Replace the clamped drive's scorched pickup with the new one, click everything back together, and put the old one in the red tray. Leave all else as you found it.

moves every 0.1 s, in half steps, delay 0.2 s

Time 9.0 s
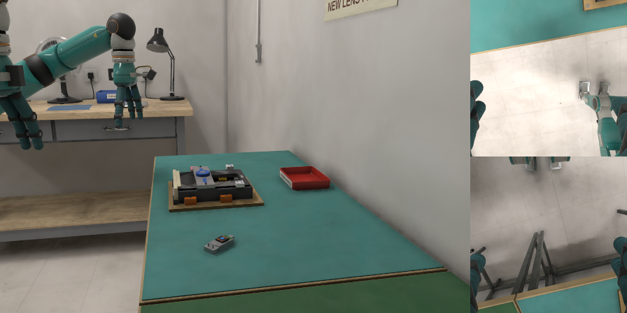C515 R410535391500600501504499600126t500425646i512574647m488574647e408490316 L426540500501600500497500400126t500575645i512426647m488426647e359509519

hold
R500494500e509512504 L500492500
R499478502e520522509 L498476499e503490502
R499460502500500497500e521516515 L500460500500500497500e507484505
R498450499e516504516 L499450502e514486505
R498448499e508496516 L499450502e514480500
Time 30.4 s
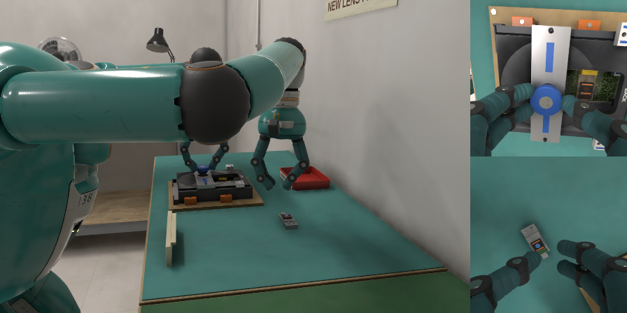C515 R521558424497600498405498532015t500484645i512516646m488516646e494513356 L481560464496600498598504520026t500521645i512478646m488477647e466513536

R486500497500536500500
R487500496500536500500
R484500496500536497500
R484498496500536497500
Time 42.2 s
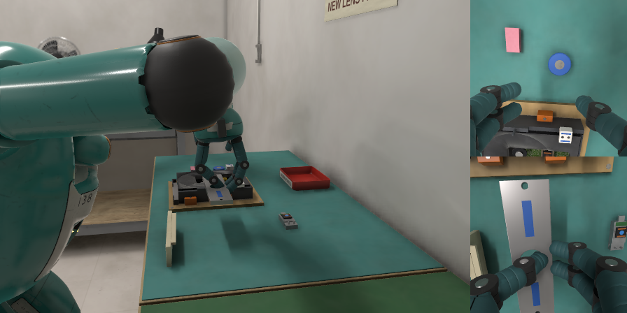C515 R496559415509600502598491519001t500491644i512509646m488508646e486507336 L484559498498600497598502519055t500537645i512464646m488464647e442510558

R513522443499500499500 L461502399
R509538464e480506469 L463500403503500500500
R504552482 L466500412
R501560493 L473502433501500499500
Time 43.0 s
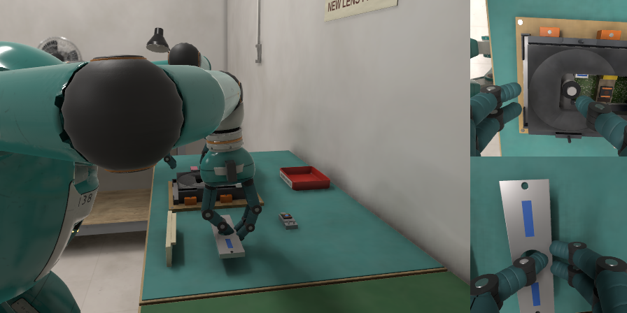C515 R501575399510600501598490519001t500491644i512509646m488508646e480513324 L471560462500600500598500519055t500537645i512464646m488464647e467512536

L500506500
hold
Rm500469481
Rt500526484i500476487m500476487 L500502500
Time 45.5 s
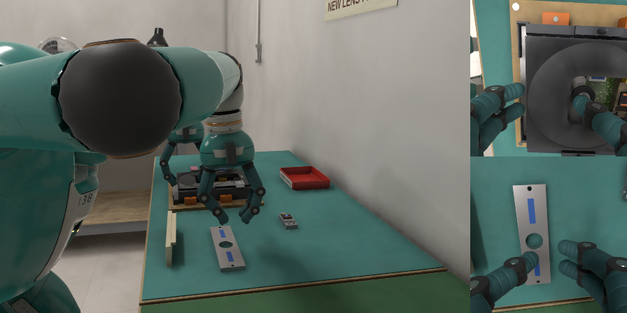C515 R500562399510600501598490519022t500480645i512519646m488520646e479507325 L471569461501600499598500519042t500530646i512471647m488471647e466518536

R464484546499500507500e525488538 L499502499t500482494i500514496m500514496
R453486558499500510500 L489500497m500514496
R449486562499500510500 L476500496t500481494i500515496m500516496
R457490550499500507500 L467500494
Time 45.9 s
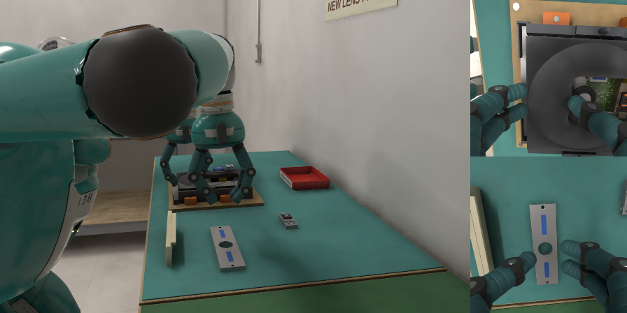C515 R495557406506600501598494519024t500479645i512520647m488521646e483505330 L470570461500600499598500519039t500528645i512472646m488472646e466518536

R470494535500500506500 L465500494
R486498517 L467498494
R497500506 L474496495
R500500500 L486486497
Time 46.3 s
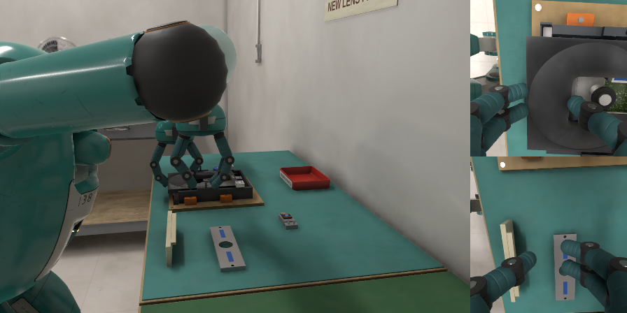C515 R485555417500600500598500520024t500479645i512520647m488521646e489504342 L463570460500600499598500519038t500528645i512472646m488473646e467519535

L496476499e501476499
L500470500
L500470500
L500480500
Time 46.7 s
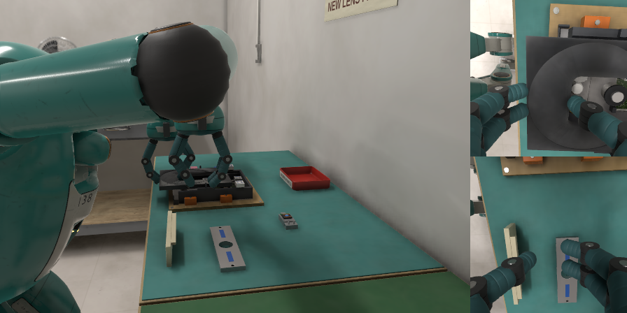C515 R484555417500600500598500519024t500479645i512520647m488521646e489504342 L460566459500600499598500519038t500528645i512472646m488473646e468515534

hold
hold
hold
L501490501
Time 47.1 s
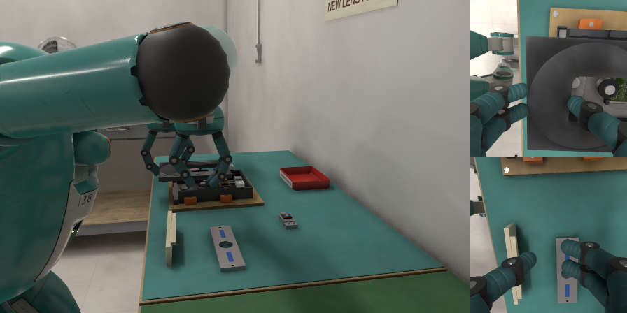C515 R484555417500600500598500519024t500479645i512520647m488521646e489504342 L460563459500600499598500519038t500528645i512472646m488473646e468513534

L502482507
L505486518
L508494535
L512498553
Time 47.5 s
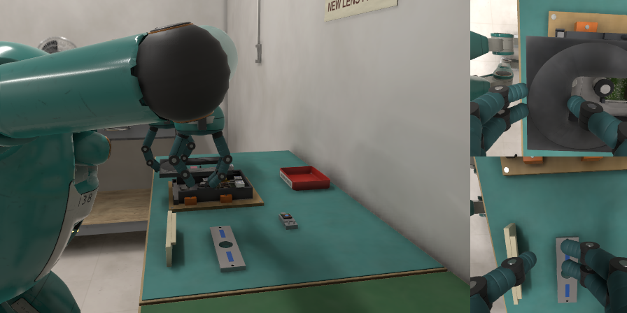C515 R485555417500600500598500519024t500479645i512520647m488521646e489504342 L461560461500600499598500519038t500528645i512472646m488473646e466511536

L517500569
L519500576
L519500579
L519500579
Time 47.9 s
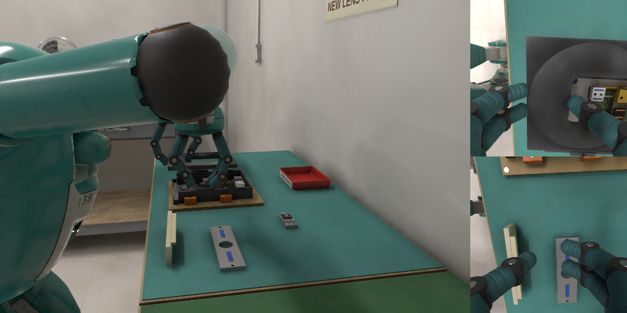C515 R485555417500600500598500519024t500479645i512520647m488521646e489504342 L464560476500600499598500519038t500528645i512472646m488473646e454511550

R500500503 L519500579
R499500516 L520500577
R498502534500500497500 L520500577
R497504558 L520500580
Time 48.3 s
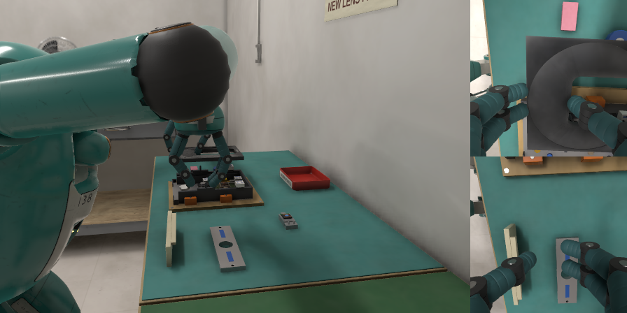C515 R484555419500600500598500520024t500479645i512520647m488521646e489504344 L468560493500600499598500519038t500528645i512472646m488473646e436508561

R497506578501500496500 L520500580
R496506591501500496500 L520500580
R495506598501500496500e515494600 L519498579
R494506602501500493500 L519498576
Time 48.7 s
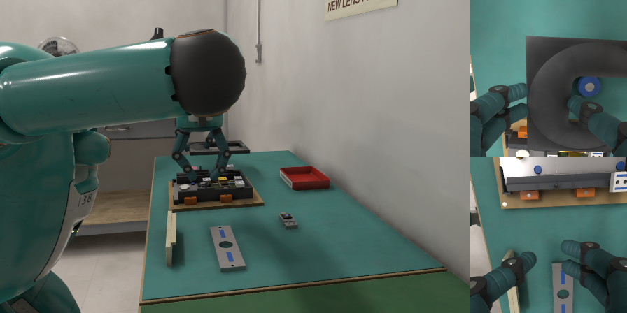C515 R483556435503600500598497519024t500479645i512520647m488521646e494505360 L473560511500600499598500519038t500528645i512472646m488473646e422504566

R497506602501500493500 L518502570
R495506598503500494500 L514512561
R496506593503500494500 L512522551
R497506578 L508538532
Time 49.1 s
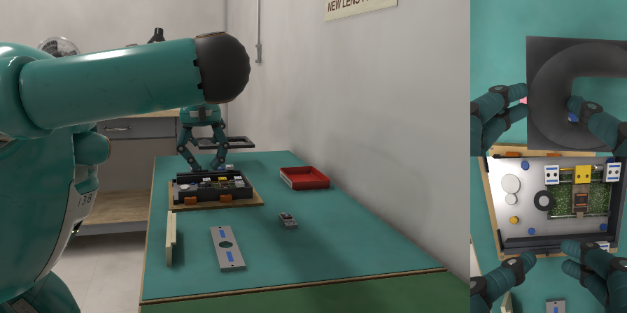C515 R482558457507600501598493519024t500479645i512520647m488521646e494504383 L476561527500600499598500519038t500528645i512472646m488473646e413500567

R497508561503500497500 L503552517
R497518541503500497500 L502558504
R498530526 L500554500
R499536513e497512511 L499542499e507504498
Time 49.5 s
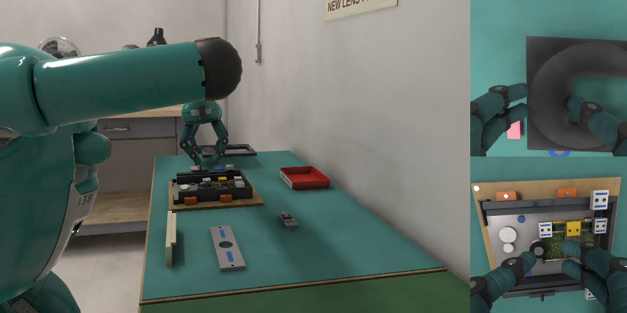C515 R481560471509600502598491519024t500479645i512520647m488521646e491505396 L478571532500600499598500519038t500528645i512472646m488473646e413502568

R500532506 L500526500e507502498
R500518500 L501510499
hold
hold
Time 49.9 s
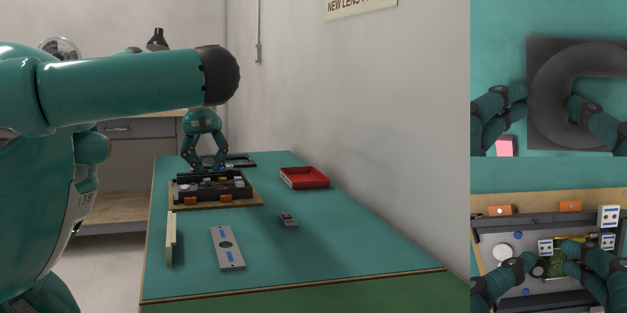C515 R481566473509600502598490519024t500479645i512520647m488521646e491508398 L478577532501600500598499519038t500528645i512472646m488473646e414503568

hold
R500514500 Lt500491498i500508499m500508499
R500528500 Lt500501500i500501500m500501500
R500532500 Lt500501500i500499500m500499500
R500526500 L500506500t500502500i500497500m500497500
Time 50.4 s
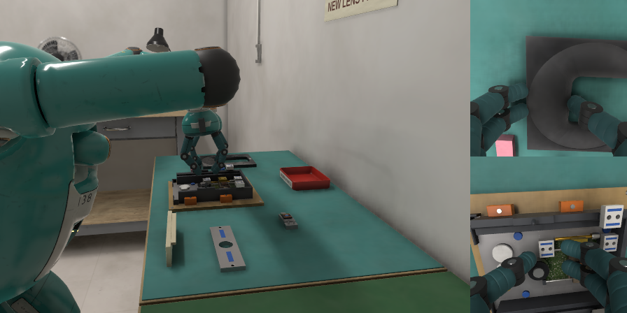C515 R481569473509600502598490519024t500479645i512520647m488521646e491510398 L478577532501600500598499519039t500528645i512472646m488472646e414503568

R500514500 L500492500t500503500i500496500m500496500
L499478499t500507500i500493500m500493500
R500502500499500499500 L500468500
L500468500i500496501m500496501
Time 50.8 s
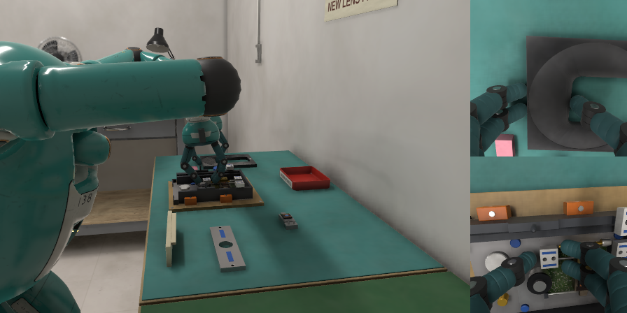C515 R481573473510600502598490519024t500479645i512520646m488521646e491511398 L478576532501600499598499519046t500532645i512469646m488469646e413503568

R500502500500500500500 L500480500t500502501
L500492500
hold
hold
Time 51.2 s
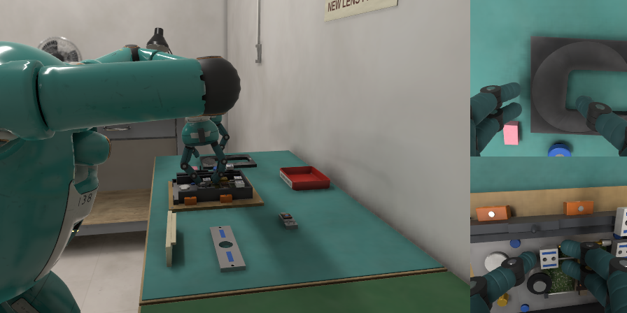C515 R481573473510599502598490519024t500479645i512520646m488521646e491511398 L478570531501600499598499519056t500537645i512464647m488464647e413501568

Rt500503500i500497500m500497500
Rt500504500i500496500m500496500
Rt500504500m500496500
Rt500504500i500495500m500496500
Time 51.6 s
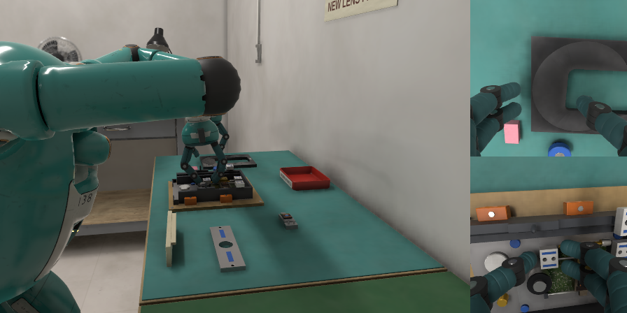C515 R481573473510599502598489519020t500481645i512519646m488519646e491511398 L478570531501600499598499519056t500537646i512464647m488464647e412501568

Rt500504500m500496500
Rt500499500i500495500m500496500
Ri500495500m500501500
Rt500502500i500499500m500499500
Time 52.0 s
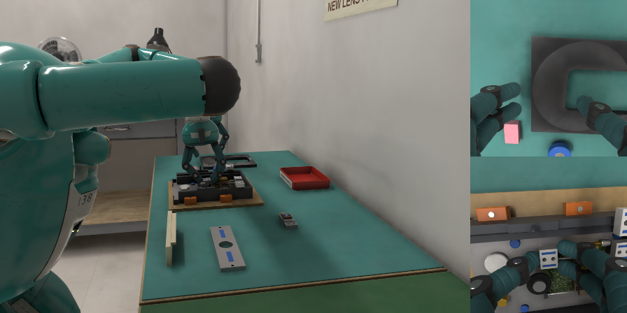C515 R481573473510599502598489519016t500483646i512516647m488516647e491511398 L478570531501600499598499519056t500537646i512464647m488464647e412501568

Rt500517493i500489495m500488495
Rt500531483i500477489m500476489
Rt500538474i500469483m500469483
Rt500536476i500470484m500470484
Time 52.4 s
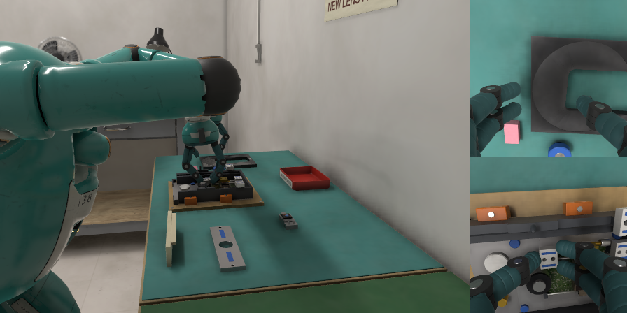C515 R481573473510599502598490519011t500486644i512515646m488514646e491511398 L478570531501600499598499519056t500537646i512464647m488464647e412501568

hold
Rt500535477
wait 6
R500498500
R500492500
R501486501
R501482501 L500500500
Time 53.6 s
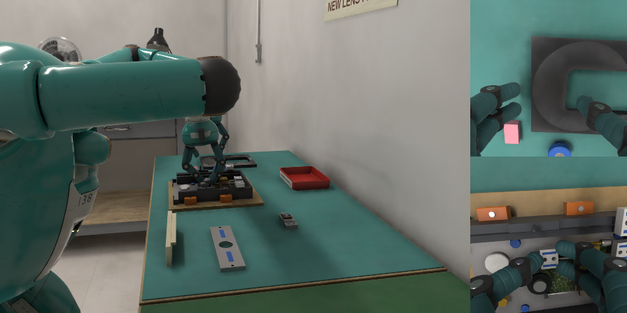C515 R481573473510599502598490519011t500486644i512515646m488515646e491511398 L478570532501600499598499519056t500537646i512464647m488464647e412501568

R500480500
R500484500
R501486499
R501488499
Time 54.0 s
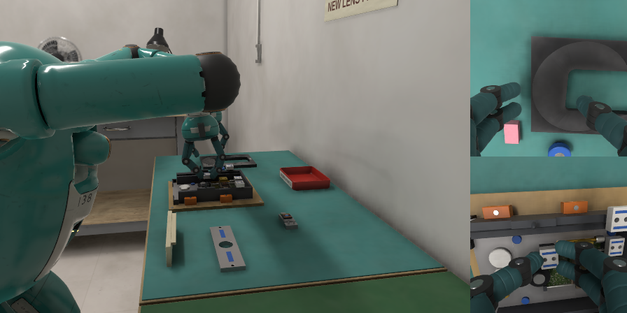C515 R481569473510599502598490519011t500486644i512514646m488515646e491509398 L478570532501600499598499519056t500537646i512464647m488464647e413501568

hold
hold
hold
R500484500t500530482i500475488m500473487 Lt500491500i500509500m500509500
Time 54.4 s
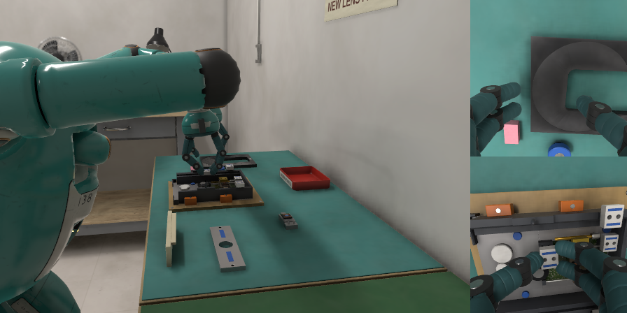C515 R481567473510599502598490519011t500486644i512514646m488515646e491508398 L478570532501600499598499519056t500537646i512464647m488464647e413501568

R499468499t500525487i500479491m500478490 Lt500498500i500501500m500502500
R498462490t500520490i500484493m500482492 Lt500494499i500504499m500504499
R498466476t500514495i500488496m500487495 Lt500494500i500505500m500506500
R496478460499500501500t500510496i500491497m500490496 Lt500495500i500505500m500505500
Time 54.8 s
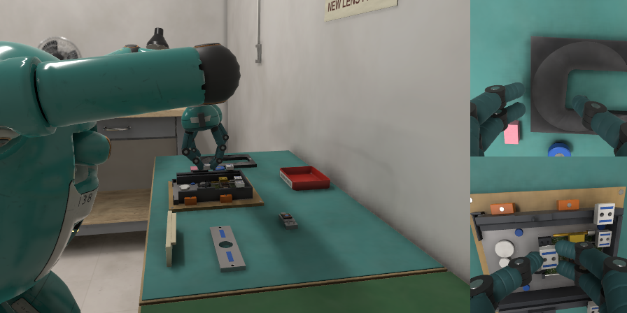C515 R481561472510599502598490519011t500486644i512515646m488515646e491506397 L478570532501600499598499519048t500533646i512468647m488468647e413501568

R495490445500500503500t500509497i500493498m500491497 L500498500t500495500i500505500m500505500
R493494424499500504500t500509497i500494498m500492497e513494432 L500484500t500498500i500501500m500501500
R491494408499500504500t500508498m500493498 L501468499t500495499i500503499m500504499
R488494400499500504500t500508497i500494498m500494498 L501458493t500499500i500501500m500501500
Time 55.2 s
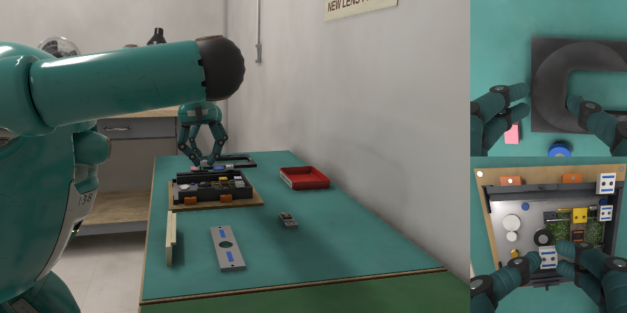C515 R480558460508600502598491519013t500484645i512515646m488515646e494504386 L478569532501600499598499519036t500526646i512473647m488474647e412501568

R489494396499500504500t500507497i500495498 L503454486t500496499i500504500m500503500
R489494396499500504500 L508464472t500501500i500501500m500500501
R491494397499500504500m500495498 L512480456500500503500i500501500
R491494397497500506500t500507498i500496499 L514492439
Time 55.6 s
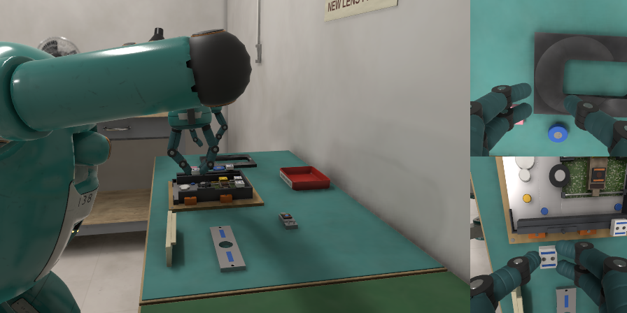C515 R478556437506600502598494519013t500484645i512515646m488515646e494504363 L478560528501600499598499519031t500524645i512476646m488476647e414500567

R489494398497500506500 L518498426
R489494398e457490395 L519500413e582526478
R489494398499500504500t500506498e447488394 L521500406501500501500e588524466
R488494403497500506500e440490398 L522500402
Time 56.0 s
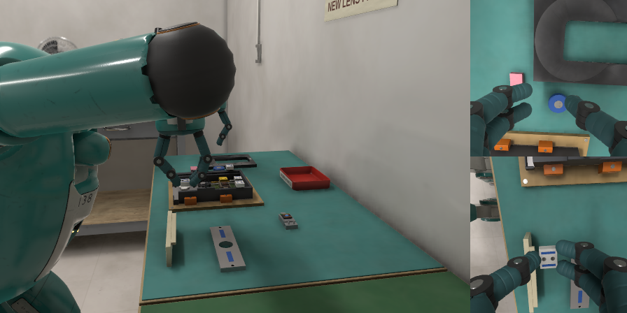C515 R476555414503600501598496519014t500484646i512515646m488515646e487503339 L482559512500600499598501519033t500525645i512476646m488475647e429507564

R491496411 L523502400
R494496434497500503500 L523500403499498501500
R496496458 L522500405
R497500480 L522502408499500501500
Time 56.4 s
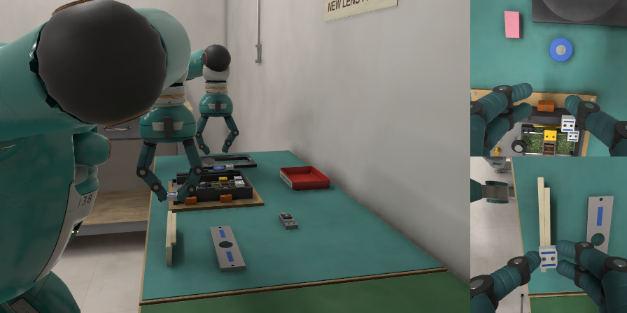C515 R474554395501600500598499519014t500484646i512515646m488515646e474501320 L487559490498600500598502520033t500525645i512476646m488475647e450512553

R500500494 L521502415
L515502429500500500500
L512506445
L508522463
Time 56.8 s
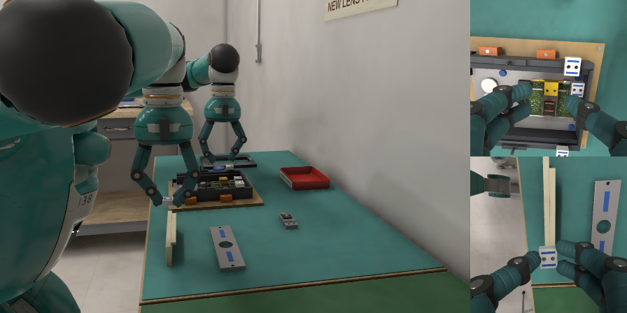C515 R474554392500600500598500519014t500484646i512515646m488515646e472501317 L492559472497600500598503520033t500525645i512476646m488475647e464515539

L507534479
L503538491
L500534497
L499520499
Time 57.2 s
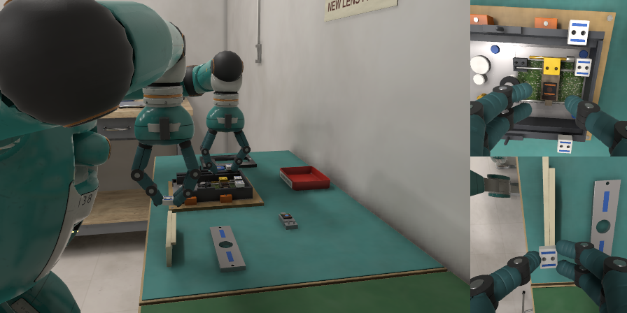C515 R474554392500600500598500519014t500484646i512515646m488515646e472501317 L493566466497600500598503520033t500525645i512476646m488475647e467519535

hold
hold
hold
L500514503499502501500
L500526503499504501500
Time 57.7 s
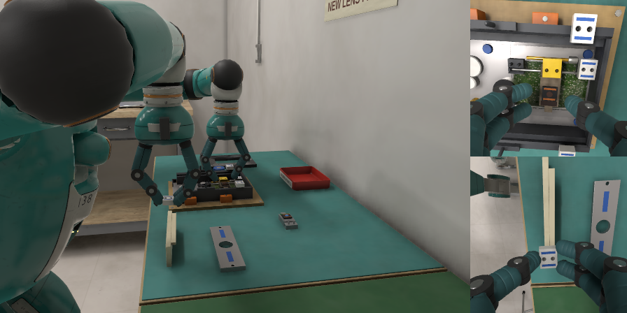C515 R474554392500600500598500519014t500484646i512515646m488515646e472501317 L493568466498600499598502520033t500525645i512476646m488475647e467520535

L501528501
L500524500499502499500
L500514500
L500504500
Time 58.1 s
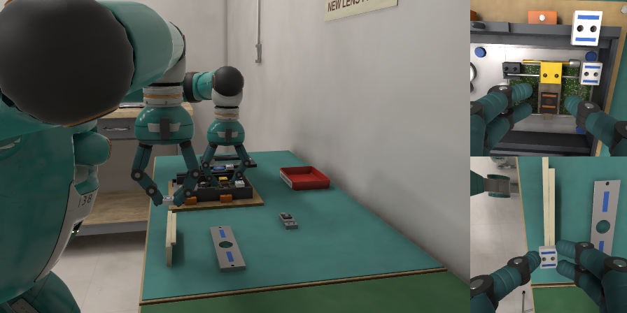C515 R474554392500600500598500519014t500484646i512515646m488515646e472501317 L493573466497600499598503518033t500525645i512476646m488475647e467523536

hold
hold
L500500500t500493500i500508500m500510499
L500498500t500499500i500501500m500502499e500490500
Rt500507497m500496499 Lt500495499i500503499m500505498
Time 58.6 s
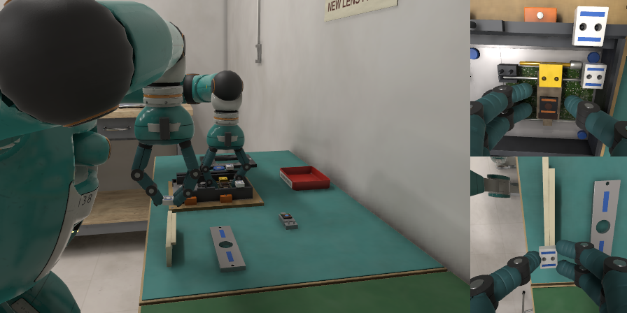C515 R474554392500600500598500519014t500484646i512515646m488515646e472501317 L493574466498600498598503517032t500525645i512476646m488476647e466523536

Lt500491497i500507498m500508498
Lt500487496i500510497m500510497
Lt500502501i500498501m500498501
Lt500498500i500501500m500501500
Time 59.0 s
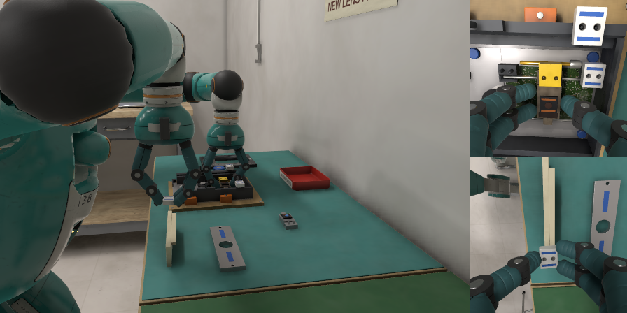C515 R474554392500600500598500519014t500484645i512515646m488515646e472501317 L493574466498600498598503517020t500519644i512481645m488482646e466522536

L501500501t500493498i500505499m500505499
L507500501500498500500t500489496i500508497m500509497
L511500503
L510500501500498500500t500489496i500509497m500509497
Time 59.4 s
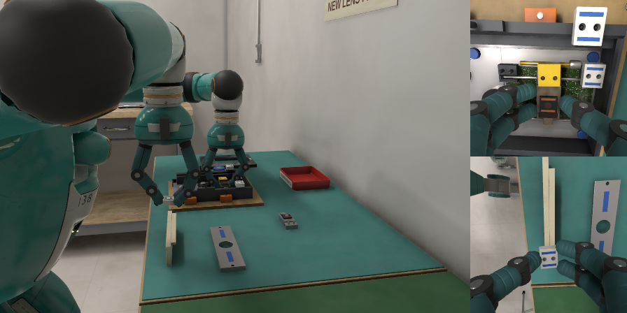C515 R474554392500600500598500519014t500484645i512515647m488515647e472501317 L494574466497600498598503517020t500519645i512481646m488482646e466522536

L503500500i500508498
hold
hold
L501498501500500506500
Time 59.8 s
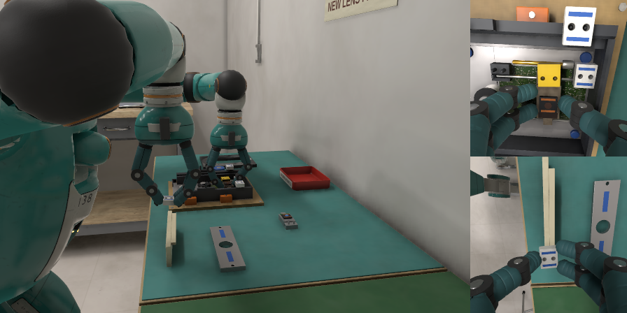C515 R474554392500600500598500519014t500484645i512515647m488515647e472501317 L495574466497600498598503519019t500518644i512481646m488482646e467522536

L503494500497500511500
L500496500499500510500
L496498499500500506500
L493498499500500503500
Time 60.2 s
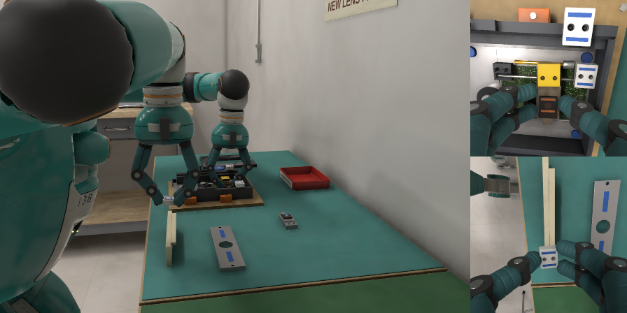C515 R474554392500600500598500519014t500484645i512515647m488515647e472501317 L495573466492600497598508519019t500518644i512481646m488482646e467522535

L491498497500500503500
L489498497
L486498497499500501500
L484498499
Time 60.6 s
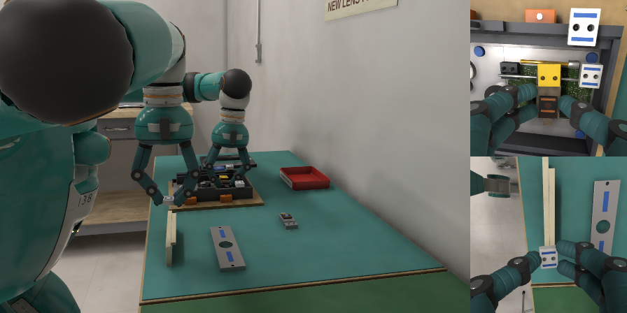C515 R474554392500600500598500519014t500484645i512515647m488515647e472501317 L493573466490599497598511519019t500518644i512481646m488482646e467522535

L487500499
L491500497
L494498497
L496498499
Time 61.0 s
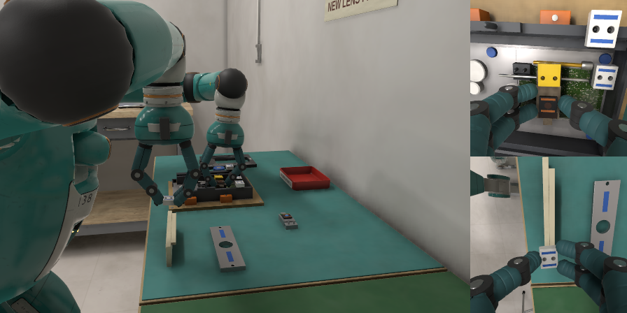C515 R474554392500600500598500519014t500484645i512515647m488515647e472501317 L490573466489599497598511519019t500518644i512481646m488482646e467522535

hold
hold
hold
L500488500501502499500
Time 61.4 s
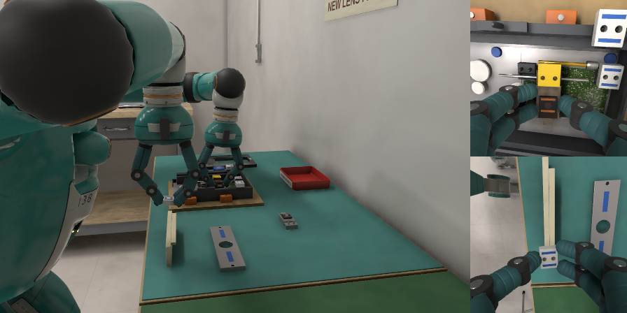C515 R474554392500600500598500519014t500484645i512515647m488515647e472501317 L490572465489599497598511519019t500518644i512481646m488482646e467522536

L500476500503502497500
L500466500501502496500
L500460500500502497500
L506460497501502499500
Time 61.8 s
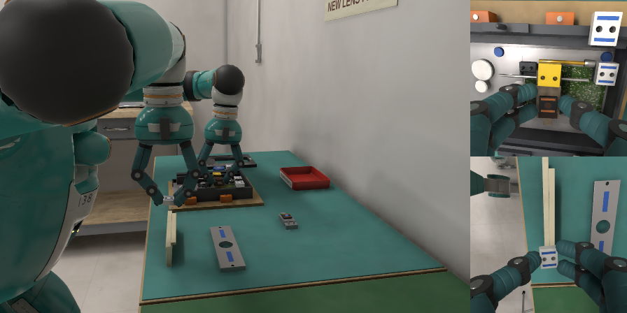C515 R474554392500600500598500519014t500484645i512515647m488515647e472501317 L490569465491600498598509518019t500518644i512481646m488482646e467520535

L514468494
L527480487
L539492479
L560498469500500497500
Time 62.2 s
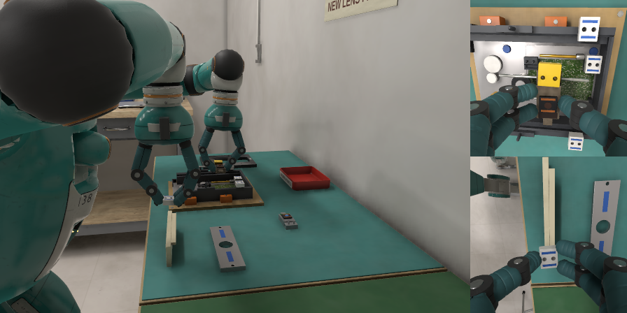C515 R474554392500600500598500519014t500484645i512515647m488515647e472501317 L492561464492600499598508517019t500518644i512481646m488482646e469516532

L577500460501500496500
L588500454
L591502454
L587500456501500496500
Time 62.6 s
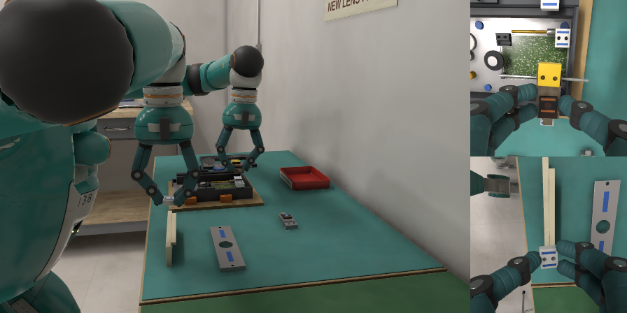C515 R474554392500600500598500519014t500484645i512515647m488515647e472501317 L504561458493600499598507517019t500518644i512481646m488482646e474516524

L578500459
L566506466
L552516475501500496500
L532530484
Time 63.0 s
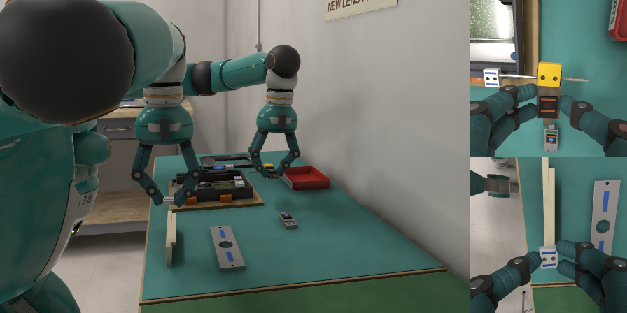C515 R474554392500600500598500519014t500484645i512515647m488515647e472501317 L525561448494600500598506517019t500518644i512481646m488482646e480514502

L518544490
L508554497499500499500
L501552499
L497540500
